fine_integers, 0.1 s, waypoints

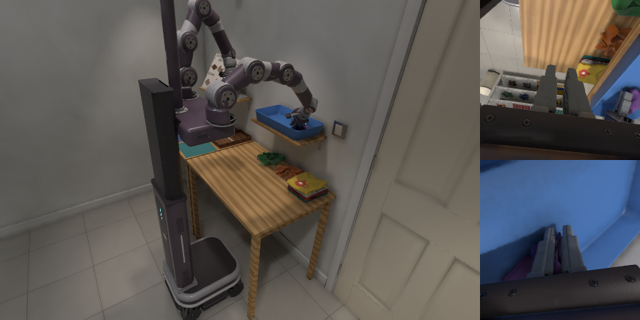R 605 -66 353, 18 63 -75, -1 77 64, 11. L 331 141 508, 0 -31 -95, 100 0 0, 14. Base. Camera -447 -1107 951, 48 72 -50, 84 -54 2
60511,-6622,35321,811,27899,10165,1062,33100,14094,50779,20496,20570,-3281,1445,0,0,0

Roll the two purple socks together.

60614,-7076,35328,778,28089,9708,522,33085,14091,50785,20668,20471,-3246,1445,-31,6,0
